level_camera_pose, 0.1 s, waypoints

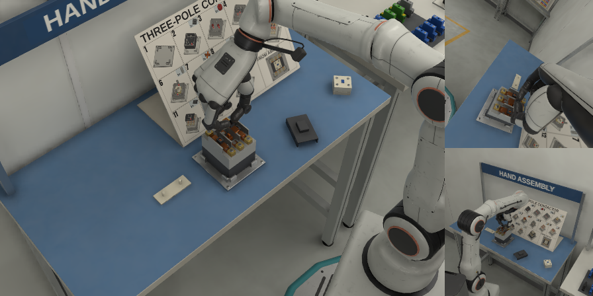R 12 982 840, 7 100 0, -80 5 -60, 0, tips 24 52 155, 26 79 157, 9 64 89, -14 60 80, -31 59 72. Base. Camera 1115, 0 79 62, 100 0 0
R503746460507600500420505440000t500500500i500500500m500500500r500500500l500500500 B500500500

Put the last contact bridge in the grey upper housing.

R502750459506600499420504440001t501508497i501493497m500499500l501500500
